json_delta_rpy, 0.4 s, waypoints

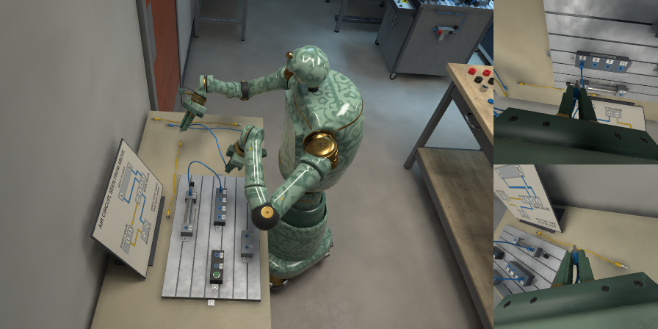R 580 -105 188, 48 49 -73, 50 -83 -23, 12. L 400 151 206, 35 -12 -93, 22 97 -4, 11. Base. Camera 504 1135 1324, -12 -66 -74, -99 9 8

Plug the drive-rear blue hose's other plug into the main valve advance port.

{"right": {"position": {"x": -1.5, "y": 0.9, "z": 1.3}, "rotation": {"roll": 0.0, "pitch": -0.5, "yaw": 0.0}, "grip": 0.00}, "left": {"position": {"x": -1.8, "y": 1.2, "z": 0.6}, "rotation": {"roll": -0.1, "pitch": -0.2, "yaw": 0.0}, "grip": 0.00}, "base": {"forward": -46.3, "left": 43.0, "turn_left": -0.6}}
